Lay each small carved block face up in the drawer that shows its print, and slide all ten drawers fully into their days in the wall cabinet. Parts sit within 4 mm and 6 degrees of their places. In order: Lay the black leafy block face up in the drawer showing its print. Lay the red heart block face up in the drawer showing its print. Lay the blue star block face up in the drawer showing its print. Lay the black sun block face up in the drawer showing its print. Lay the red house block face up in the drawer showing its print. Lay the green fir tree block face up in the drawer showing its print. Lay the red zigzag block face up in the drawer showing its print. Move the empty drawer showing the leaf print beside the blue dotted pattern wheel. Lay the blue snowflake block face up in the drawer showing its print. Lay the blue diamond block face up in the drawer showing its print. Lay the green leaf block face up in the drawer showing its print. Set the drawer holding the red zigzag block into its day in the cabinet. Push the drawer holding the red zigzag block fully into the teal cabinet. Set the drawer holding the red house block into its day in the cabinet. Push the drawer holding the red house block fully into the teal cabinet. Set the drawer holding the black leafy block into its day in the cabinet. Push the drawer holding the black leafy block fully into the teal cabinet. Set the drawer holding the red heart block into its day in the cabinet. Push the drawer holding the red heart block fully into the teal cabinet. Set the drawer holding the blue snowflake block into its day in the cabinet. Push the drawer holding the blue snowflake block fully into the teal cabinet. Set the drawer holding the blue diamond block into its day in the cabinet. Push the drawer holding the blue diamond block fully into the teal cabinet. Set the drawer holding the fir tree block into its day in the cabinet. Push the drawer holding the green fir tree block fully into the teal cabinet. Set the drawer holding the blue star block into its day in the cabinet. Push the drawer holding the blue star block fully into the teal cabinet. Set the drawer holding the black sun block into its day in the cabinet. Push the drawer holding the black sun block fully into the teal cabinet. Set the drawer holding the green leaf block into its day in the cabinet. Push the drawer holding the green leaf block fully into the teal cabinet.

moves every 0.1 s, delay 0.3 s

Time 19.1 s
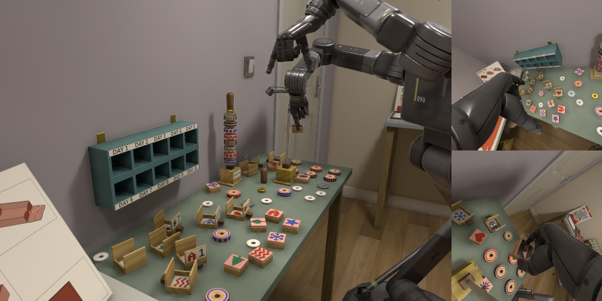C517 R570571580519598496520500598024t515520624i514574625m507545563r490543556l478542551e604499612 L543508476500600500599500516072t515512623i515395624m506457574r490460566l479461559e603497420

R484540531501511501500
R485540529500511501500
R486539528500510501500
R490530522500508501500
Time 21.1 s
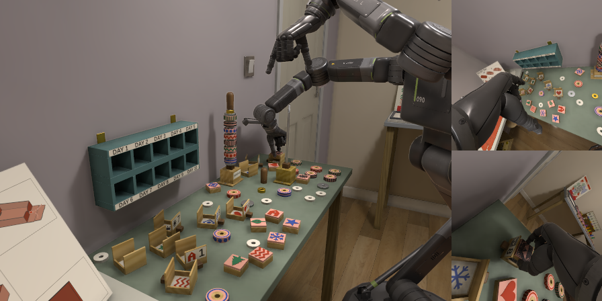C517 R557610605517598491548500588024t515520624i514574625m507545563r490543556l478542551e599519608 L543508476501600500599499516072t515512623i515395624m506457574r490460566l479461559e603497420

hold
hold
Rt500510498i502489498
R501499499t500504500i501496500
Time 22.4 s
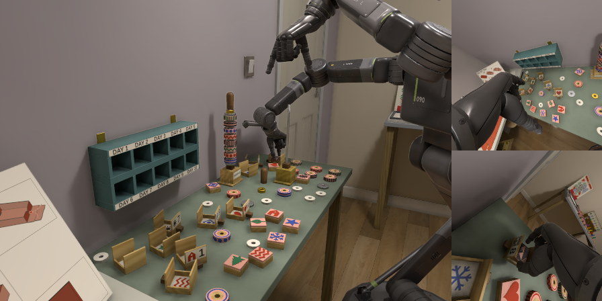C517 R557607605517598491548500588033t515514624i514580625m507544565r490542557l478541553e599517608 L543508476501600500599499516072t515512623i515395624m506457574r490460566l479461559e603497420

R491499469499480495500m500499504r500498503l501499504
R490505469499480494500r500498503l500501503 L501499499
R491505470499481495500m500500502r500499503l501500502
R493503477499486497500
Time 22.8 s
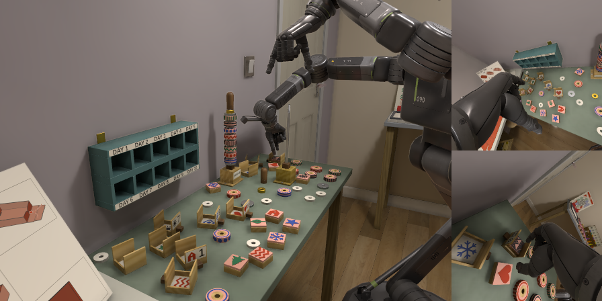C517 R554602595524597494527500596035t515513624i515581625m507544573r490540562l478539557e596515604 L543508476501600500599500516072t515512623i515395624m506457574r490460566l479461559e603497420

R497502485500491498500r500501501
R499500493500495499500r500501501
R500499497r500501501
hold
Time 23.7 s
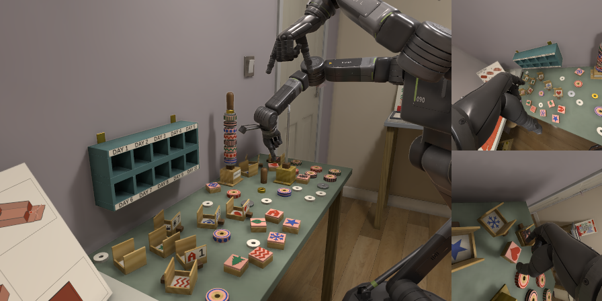C517 R550605585531595499504500600035t515513624i515581625m507544575r490540566l479539560e591517596 L543508476501600500599500516072t515512623i515395624m506457574r490460566l479461559e603497420

R501517499
R501510500
R501504499
hold
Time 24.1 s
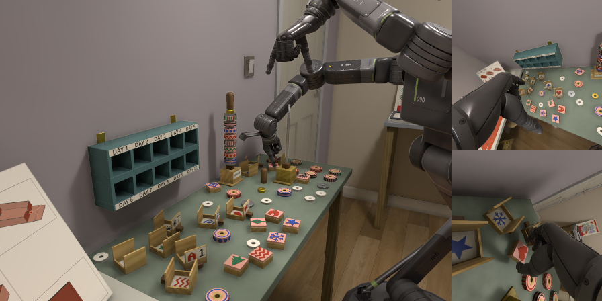C517 R550614585531595499503500600035t515513624i515581625m507544575r490540566l479539560e590522593 L543508476501600500599499516072t515512623i515395624m506457574r490460566l479461559e603497420

R501499499
hold
hold
Rt500505500i500494500
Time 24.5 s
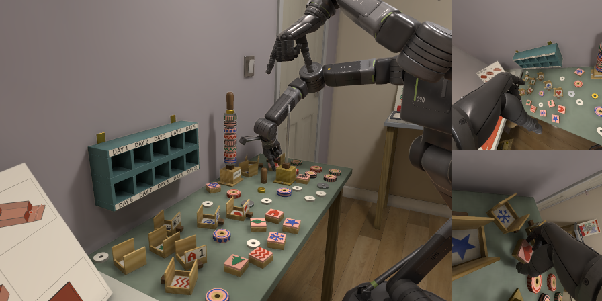C517 R550616585531595499503500600035t515513624i515581625m507544575r490540566l479539560e589523592 L543508476501600500599500516072t515512623i515395624m506457574r490460566l479461559e603497420

Ri500490500
Rt500505500i500495500
Rt500504500i500495500
Rt501500500i500498500
Rt501505500i501492499m500500499r500500499l500500499
Rt501510499i501488498m500500497r500500497l500500497
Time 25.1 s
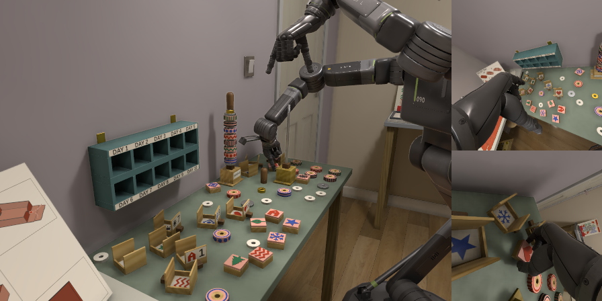C517 R550616585531595499503500600027t515517624i515575626m507544575r490540566l479539560e589523592 L543508476501600500599500516072t515512623i515395624m506457574r490460566l479461559e603497420

Rt501514498i502486497l501500497
R501491499i501487497m500500497r500500497
R501478499t501516497i502485497m500500497r500500497l501501497
R501462498m500500497
R503449497m500500497r500500497l500500498e505470512
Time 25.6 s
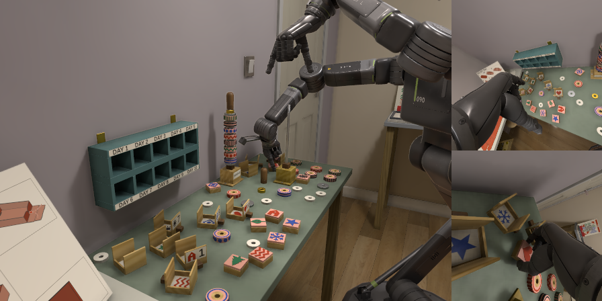C517 R550616585531595499503500600025t515518624i516572625m507544572r490540563l479539557e590522593 L543508476501600500599499516072t515512623i515395624m506457574r490460566l479461559e603497420

R505442494500500499500m500500497r500501497l500500498
R507440492
R506442486500499499500m500500497r500501498l500501498
R504443481500496499500e503473500 Le500499501
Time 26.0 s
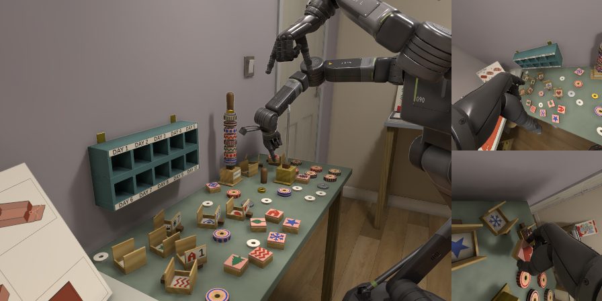C517 R551600584530595499503500600025t515518624i516572626m507544568r490540560l479539554e592512598 L543508476501600500599499516072t515512623i515395624m506457574r490460566l479461559e603497420

R500449474500491499500m500500497r500501498e499475492
R495458468500485500500e495479485
R491471465500482500500m500501498r499501499l500501499e493484481
R490483467500480500500e492489480
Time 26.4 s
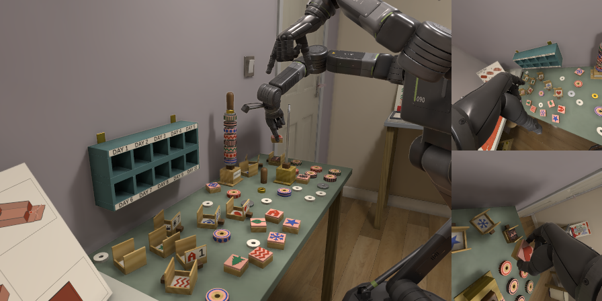C517 R552577578531595500500500600025t515518624i516572626m507544565r490541557l479540552e594501599 L543508476501600500599499515072t515512623i515395624m506457574r490460566l479461559e603497420

R490491469500480501500
R490496471500480501500
R491501472500480501500
R491503473500480500500
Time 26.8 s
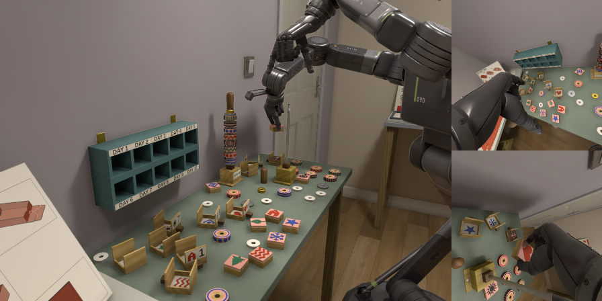C517 R548567566530595508474500597025t515518624i516572626m507545563r490542556l478541551e591496591 L543508476501600500599499516072t515512623i515395624m506457574r490460566l479461559e604497420

R491504473500480500500
R491505474500480500500
R491507474499480501500e495500486
R491508475499480501500
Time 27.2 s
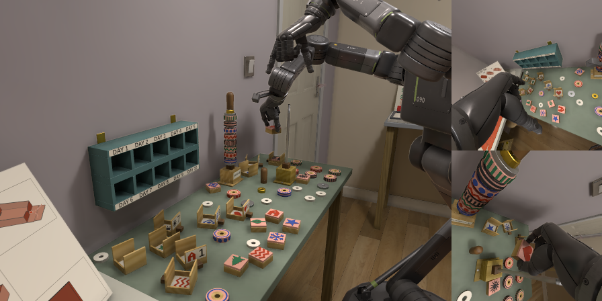C517 R544568555527595516448500586025t515518624i516572626m507545562r490542556l478541551e588496585 L543508476501600500599500516072t515512623i515395624m506457574r490460566l479461559e603497420

R491508475500480501500
R491509476500480500500
R491509476500480500500
R491509476500480500500
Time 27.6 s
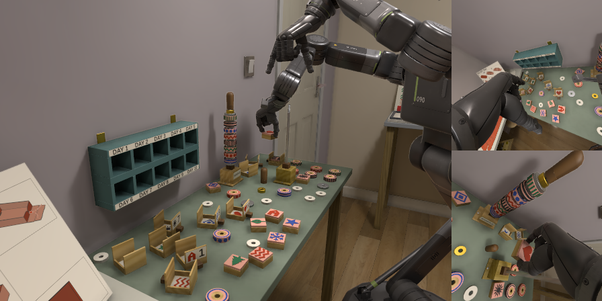C517 R539571545521595522427500568025t515518624i516572626m507545562r490542556l478541551e586496580 L543508476500600500599500516072t515512623i515395624m506457574r490460566l479461559e604497420

R491509476500480500500
R491508476499480501500e497504491
R491508476499480501500e498502492
R492509476500480500500e497504490
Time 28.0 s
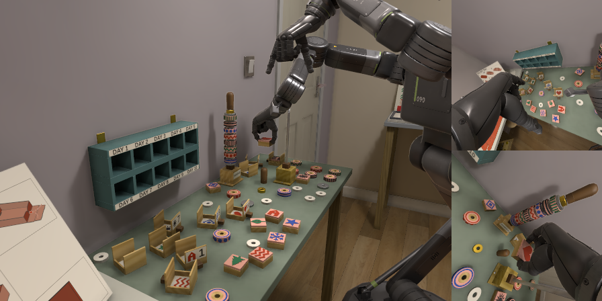C517 R535575536514595528411500545025t515518624i516572626m507545562r490542556l478541551e584498576 L543508476501600500599499516072t515512623i515395624m506457574r490460566l479461559e604497420

R492509477500480500500e496506493
R491508476500480501500e498505492
R491509477500480501500
R491510477500480500500
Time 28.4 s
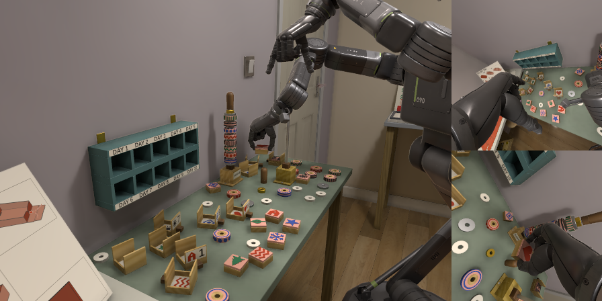C517 R530579526506595531402500518025t515518624i516572626m507545562r490542556l478541551e583500572 L543508476501600500599500516072t515512623i515395624m506457574r490460566l479461559e604497420

R491509477499480500500
R491509476499480500500
R491509477499480500500
R491509477500480501500e498508491
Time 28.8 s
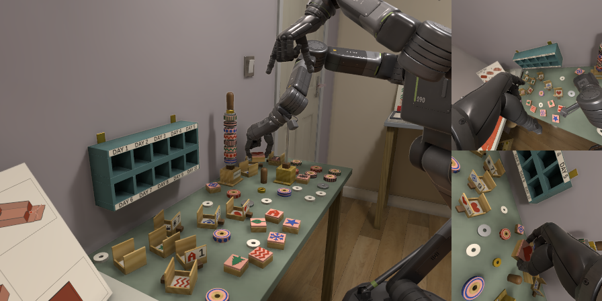C517 R526584517497595531401500490025t515518624i516572626m507545562r490542556l478541551e582503569 L543508476501600500599499516072t515512623i515395624m506457574r490460566l479461559e604497420

R492509477500480501500e498506489
R492509477500480500500
R491509478500480500500
R491509477499480500500
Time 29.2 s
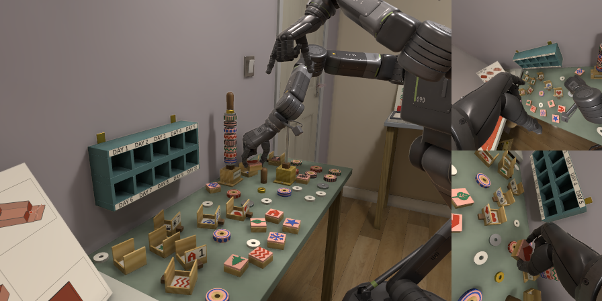C517 R521588507489595529407500463025t515518624i516572626m507545562r490542556l478541551e581506566 L543508476500600500599500516072t515512623i515395624m506457574r490460566l479461559e604497420

R491508477499480501500
R491509478499480501500
R491508477500480500500
R491509477500480500500
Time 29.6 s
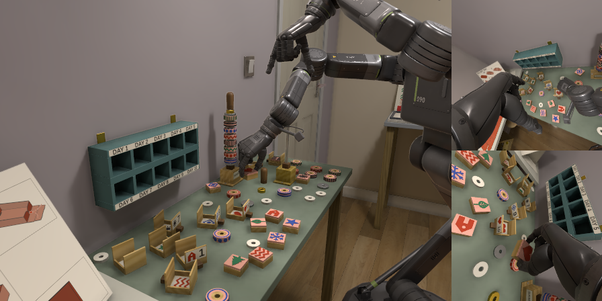C517 R517592498481595525421501438025t515518624i516572626m507545562r490542556l478541551e581510562 L543508476501600500599500516072t515512623i515395624m506457574r490460566l479461559e604497420

R491508477500480501500e501526486
R491510478500480501500
R492508482500482500500
R495505487500487500500
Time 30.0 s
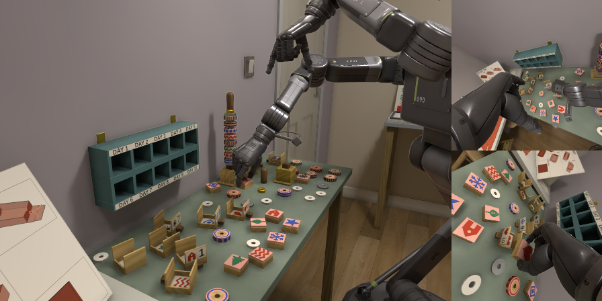C517 R512596488475595518441500419025t515518624i516572626m507545562r490542556l478541551e581518556 L543508476500600500599500516072t515512623i515395624m506457574r490460566l479461559e604497420

R498502493500492501500
R500500497
hold
hold
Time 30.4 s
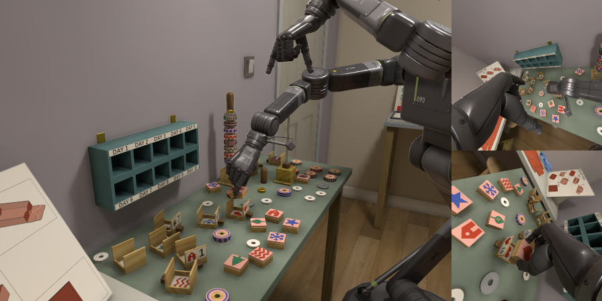C517 R509599482472595513460500409025t515518624i516572626m507545562r490542556l478541551e582527550 L543508476501600500599499516072t515512623i515395624m506457574r490460566l479461559e604497420

hold
hold
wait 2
R502499501
hold
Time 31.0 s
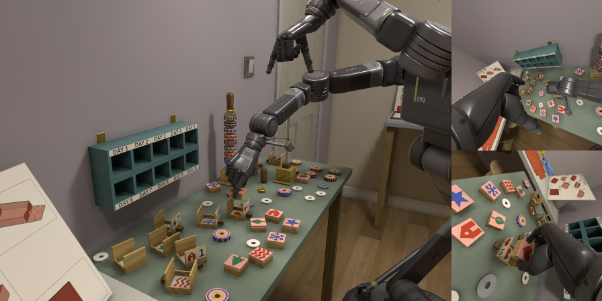C517 R508599481471595512461500408025t515518624i516572626m507545562r490542556l478541551e582527550 L543508476501600500599499516072t515512623i515395624m506457574r490460566l479461559e604497420

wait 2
R502501500500501499500
R502505500499501499500
R502513500
R501521501
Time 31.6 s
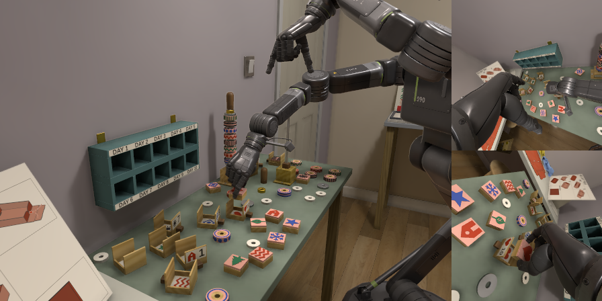C517 R508600481472595512461500408025t515518624i516572626m507545562r490542556l478541551e582527550 L543508476501600500599500516072t515512623i515395624m506457574r490460566l479461559e604497420

R501524500
R501522500
R502515500
R502509500
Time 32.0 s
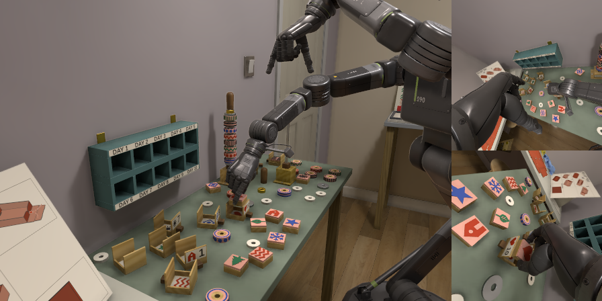C517 R508608481472595512461500408025t515518624i516572626m507545562r490542556l478541551e583533548 L543508476501600500599500516072t515512623i515395624m506457574r490460566l479461559e604497420

R502504500
hold
hold
R501499501t501511498i500488497r500501500
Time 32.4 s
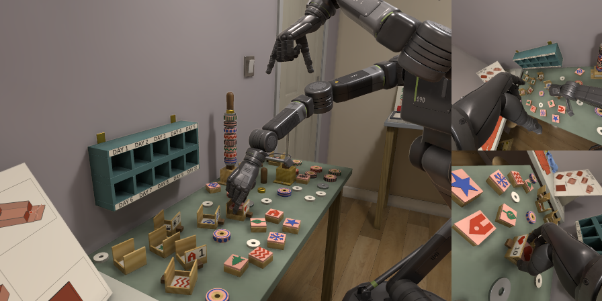C517 R509613481472595512461500408025t515518624i516572626m507545562r490542556l478541551e585537545 L543508476501600500599500516072t515512623i515395624m506457574r490460566l479461559e604497420

Rt500504500i500496500
Rt500499500i500501500r500499500
R502498500t500499500i501502500r500499500
R502497500t500499500i501502500
R501494500t500498500i501502500
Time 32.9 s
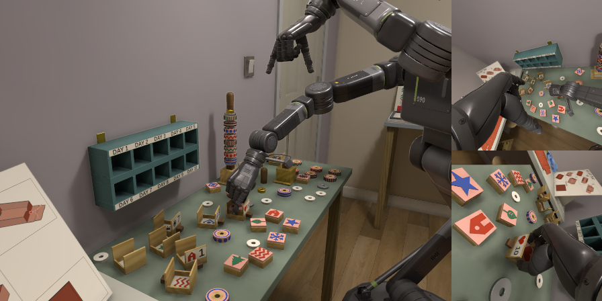C517 R508613481472595512461500408026t515517624i515572626m507545562r490543556l478541551e585537545 L543508476500600500599500516072t515512623i515395624m506457574r490460566l479461559e604497420

R501485501t500495500i500506500m500500502r500500501l500499501
R504476499t500495500i499507500m500499506r500498503l501498503e493479507
R515471493t500498500i499505500m500498507r500499506l501498505e491470511
R529475485m500499507r500499504e493466510
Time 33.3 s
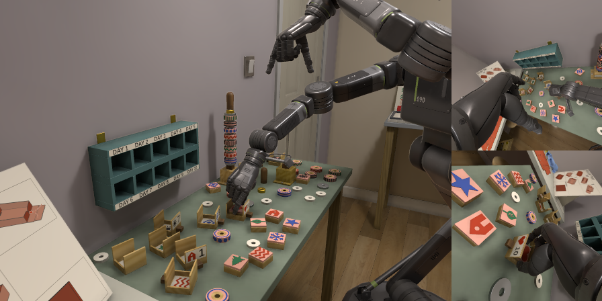C517 R509612481472595512460500408030t515515624i516575626m507545563r490541556l478541551e584536547 L543508476501600500599499516072t515512623i515395624m506457574r490460566l479461559e604497420

R541485479m500500506r500500503e495472505
R546496477r500500502l500500502e498486502
R548503475500500500500r500500502e500498499
R547504475r500500502l500500502
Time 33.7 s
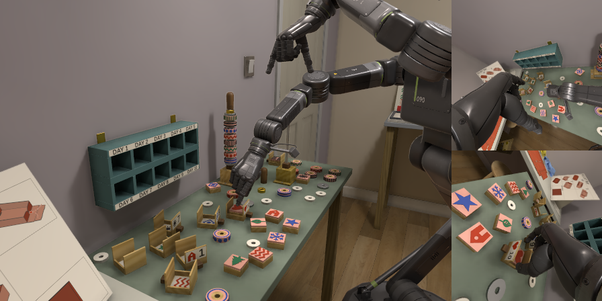C517 R516602477472595512461500408035t515512624i515581626m507543571r490540561l479539556e581523551 L543508476501600500599499516072t515512623i515395624m506457574r490460566l479461559e604497420

R547503475500500500500r500500502
R544503476r500500502l501500502
R534503481r500500502
R524502488
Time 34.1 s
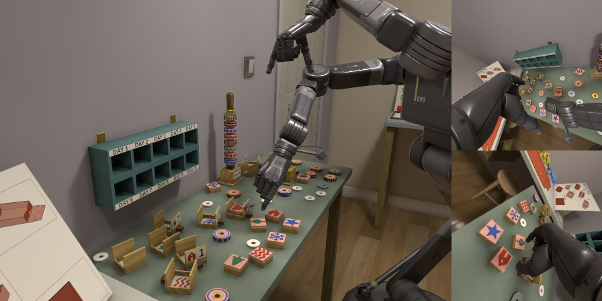C517 R534603467471595512461500408035t515512624i515581626m507544574r490540564l478539558e581523550 L543508475501600500599499516072t515512623i515395624m506457574r490460566l479461559e604497420

R512500495m500500501
hold
hold
hold
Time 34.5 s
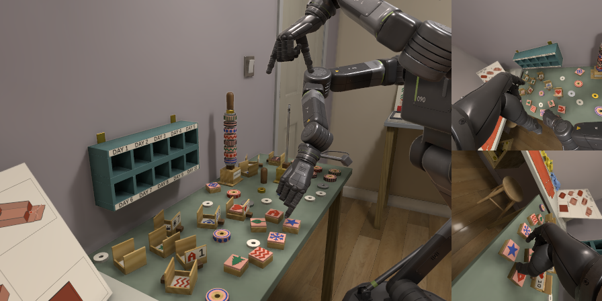C517 R546604460471595512461500408035t515512624i515581626m507544574r490540566l479539560e582525547 L543508475500600500599500516072t515512623i515395624m506457574r490460566l479461559e604497420

hold
R501507500
R501516500500499500500
R501523500
R500522501e503514494
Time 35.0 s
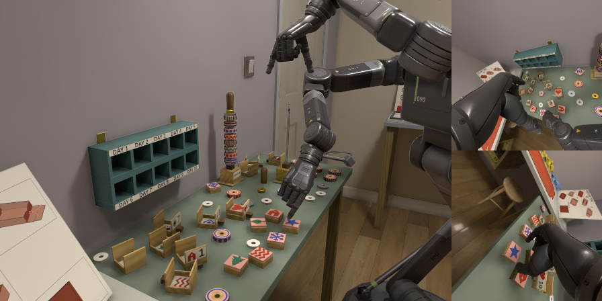C517 R547605460472595512461500408035t515512624i515581626m507544574r490540566l479539560e582526547 L543508475500600500599500516072t515512623i515395624m506457574r490460566l479461559e604497420

R501518501e503511495
R501511501e502507496
R501505500
hold
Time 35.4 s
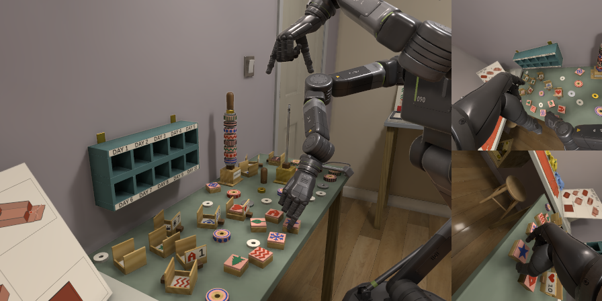C517 R547614460472595512462500408035t515512624i515581626m507544574r490540566l479539560e583531545 L543508475501600500599499516072t515512623i515395624m506457574r490460566l479461559e604497420

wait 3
Rt500503500i500497500
Rt500505500i500492500
Ri500495500
Rt500504500i500494500
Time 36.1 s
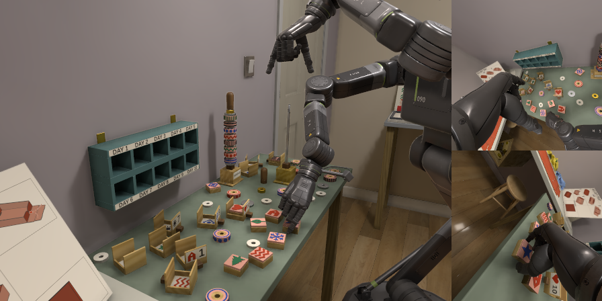C517 R547616459472595512462500408034t515513624i515581626m507544574r490540566l479539560e583532544 L543508475501600500599499516072t515512623i515395624m506457574r490460566l479461559e604497420

Rt500504500i500496500
Rt500504500
R501499501i500495499m500500499
Rt500508499i501490498m500500497r500501498l500500498
Rt501514497i502485496r500500497
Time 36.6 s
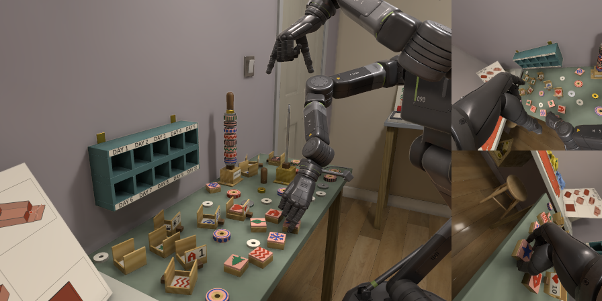C517 R547616459472595512462500408026t515518625i515574626m507544574r490540566l479539560e583532544 L543508475501600500599499516072t515512623i515395624m506457574r490460566l479461559e604497420

Rm500500497r500500497l501500497
R501496500t501516497i502485497m500500497r500500497
R501484500m500500497r500500497l501501497
R500470502m500500497r500500497
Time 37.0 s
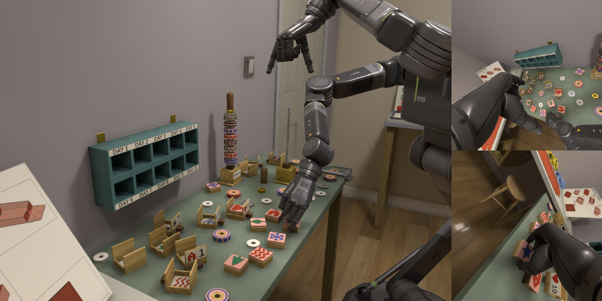C517 R547616460472595512462500408025t515518624i515572625m507544571r490540563l479539557e583532544 L543508475501600500599499516072t515512623i515395624m506457574r490460566l479461559e604497420

R499459512500501500500
R497454525500503500500i501485497m500500497r500501497l500500498e493467529
R495458538500504500500e495467539
R493464547500505500500m500500497r500501497l500500498e498471544
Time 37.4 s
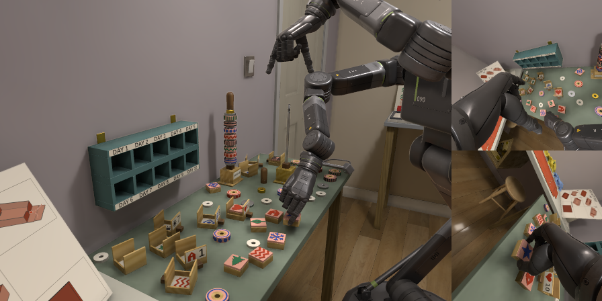C517 R546606461472595512461500408025t515518624i516572625m507544568r490540560l479540555e582526548 L543508475501600500599499516072t515512623i515395624m506457574r490460566l479461559e604497420

R493470552500505500500e502475548
R493472553501505500500t501514498m500501498r499501498l500501499
R493473553501505500500
R493473553500505499500i501487497m500501499r499501499l500501499
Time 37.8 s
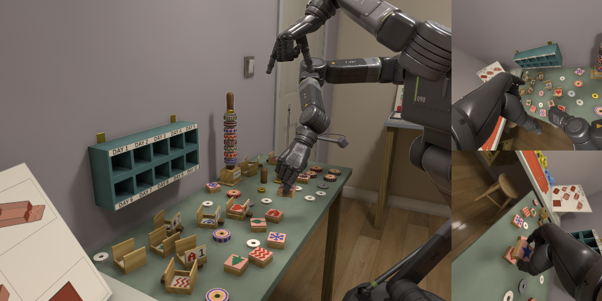C517 R544591478472595513456499410025t515518624i515572625m507544565r490541557l479540552e581514565 L543508476501600500599499516072t515512623i515395624m506457574r490460566l479461559e604497420

R492472553500505499500t501513498r500502499l500501499e515480545
R492472553500505500500i501488498e518478543
R493473552501505500500t501512498i502489498
R493472552501505500500
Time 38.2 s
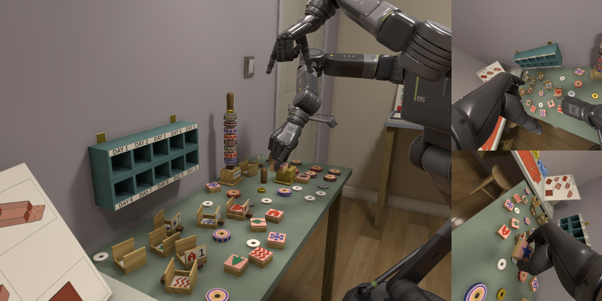C517 R541580500473595515450499414025t515518624i514572625m507545563r490542556l478541551e586506585 L543508476501600500599499516072t515512623i515395624m506457574r490460566l479461559e604497420

R493474552501505499500t501511498i502489498
R492473553500505500500
R492475552500505500500e527492533
R491477554500506500500t500512498e528494531
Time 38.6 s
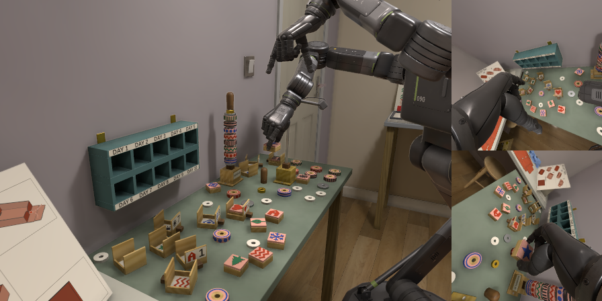C517 R538570522474595517444500417026t515518624i515572626m507545563r490543556l478542551e596500601 L543508476501600500599499516072t515512623i515395624m506457574r490460566l479461559e604497420

R491481554501506500500t500513498i501488497e527498528
R490485555501506500500e526503526
R488496554501505500500t501513498e522507521
R487508553500505500500t501515497i502486497e518510517
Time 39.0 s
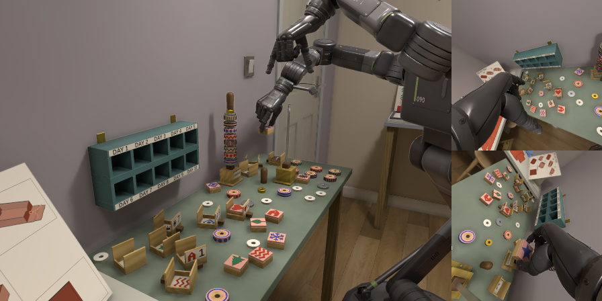C517 R534561544475595519438499422025t515518624i515572626m507545563r490543556l478542551e607498614 L543508476501600500599499516072t515512623i515395624m506457574r490460566l479461559e604497420

R487526544500505500500
R488539531500504500500t501516497i502485497
R490551518501503500500
R490555510501502500500
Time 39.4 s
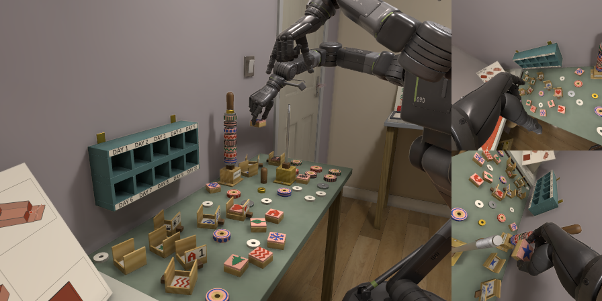C517 R529564565477595520432499427025t515518624i515572625m507545563r490543556l478542551e615501622 L543508476500600500599500516072t515512623i515395624m506457574r490460566l479461559e604497420

R491556505
R492554504500501501500e482518486
R495542503500501501500
R497527502
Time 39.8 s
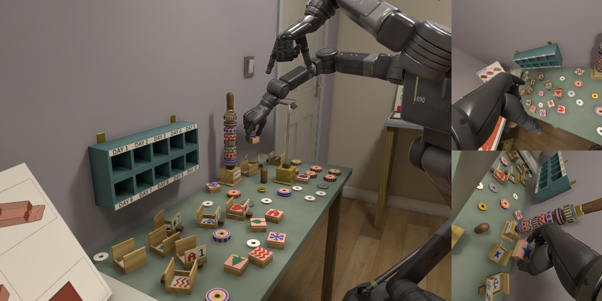C517 R525586571479595522430500429025t515519624i515572625m507545563r490543556l478542551e610509619 L543508476501600500599499516072t515512623i515395624m506457574r490460566l479461559e604497420

R499511501t501514498
R500503500
hold
hold
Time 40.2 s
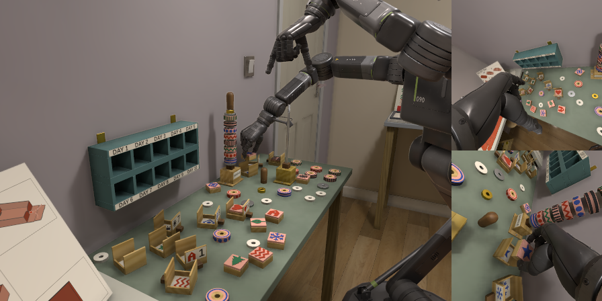C517 R523600572478595522429500429025t515518624i515572625m507545563r490543556l478542551e606513616 L543508476501600500599500516072t515512623i515395624m506457574r490460566l479461559e604497420

Ri501487497
hold
hold
hold
hold
